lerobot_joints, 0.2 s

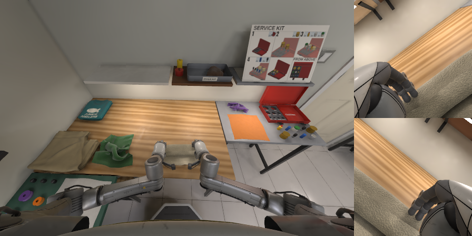R joints 10 35 -65 113 -26 -66 78, 480 -118 26, 24 3 -97, 97 8 24, 55, tips 13 14 135, 25 85 135, 6 85 135, -11 86 131. L joints 14 31 -71 111 -28 -76 84, 474 86 26, 25 0 -97, -97 0 -25, 54, tips 13 -15 134, 25 -85 135, 6 -85 135, -12 -86 131. Torso joints 820. Base. Head 0 48. Camera 130 0 737, 67 0 -74, 0 -100 0
{"right_j1.pos": 10.4, "right_j2.pos": 35.5, "right_j3.pos": -64.7, "right_j4.pos": 113.3, "right_j5.pos": -25.9, "right_j6.pos": -66.0, "right_j7.pos": 77.5, "right_grip.pos": 53, "right_thumb_x.pos": 12.6, "right_thumb_y.pos": 14.3, "right_thumb_z.pos": 134.8, "right_index_x.pos": 24.9, "right_index_y.pos": 85.1, "right_index_z.pos": 135.4, "right_middle_x.pos": 6.4, "right_middle_y.pos": 85.4, "right_middle_z.pos": 135.3, "right_ring_x.pos": -11.3, "right_ring_y.pos": 85.7, "right_ring_z.pos": 131.3, "left_j1.pos": 14.3, "left_j2.pos": 31.1, "left_j3.pos": -70.7, "left_j4.pos": 111.5, "left_j5.pos": -28.0, "left_j6.pos": -75.6, "left_j7.pos": 83.8, "left_grip.pos": 52, "left_thumb_x.pos": 12.7, "left_thumb_y.pos": -14.8, "left_thumb_z.pos": 134.1, "left_index_x.pos": 24.8, "left_index_y.pos": -85.0, "left_index_z.pos": 135.2, "left_middle_x.pos": 6.5, "left_middle_y.pos": -85.3, "left_middle_z.pos": 134.9, "left_ring_x.pos": -11.5, "left_ring_y.pos": -85.6, "left_ring_z.pos": 131.3, "t1.pos": 820.3, "forward.pos": 0.0, "left.pos": 0.0, "turn_left.pos": 0.0, "pan.pos": -0.1, "tilt.pos": 48.1}

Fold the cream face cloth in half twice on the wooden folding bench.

{"right_j1.pos": 10.6, "right_j2.pos": 35.3, "right_j3.pos": -64.7, "right_j4.pos": 113.9, "right_j5.pos": -24.4, "right_j6.pos": -67.7, "right_j7.pos": 76.6, "right_grip.pos": 84, "right_thumb_x.pos": 8.0, "right_thumb_y.pos": -13.4, "right_thumb_z.pos": 130.6, "right_index_x.pos": 24.9, "right_index_y.pos": 90.6, "right_index_z.pos": 135.4, "right_middle_x.pos": 6.4, "right_middle_y.pos": 90.8, "right_middle_z.pos": 135.3, "right_ring_x.pos": -11.3, "right_ring_y.pos": 91.3, "right_ring_z.pos": 131.3, "left_j1.pos": 14.6, "left_j2.pos": 31.5, "left_j3.pos": -70.4, "left_j4.pos": 112.7, "left_j5.pos": -25.6, "left_j6.pos": -76.1, "left_j7.pos": 82.4, "left_grip.pos": 81, "left_thumb_x.pos": 9.1, "left_thumb_y.pos": 9.1, "left_thumb_z.pos": 131.1, "left_index_x.pos": 24.8, "left_index_y.pos": -91.0, "left_index_z.pos": 135.2, "left_middle_x.pos": 6.4, "left_middle_y.pos": -90.7, "left_middle_z.pos": 134.9, "left_ring_x.pos": -11.5, "left_ring_y.pos": -91.6, "left_ring_z.pos": 131.3, "t1.pos": 819.3, "forward.pos": 0.0, "left.pos": 0.0, "turn_left.pos": 0.0, "pan.pos": 0.0, "tilt.pos": 48.0}
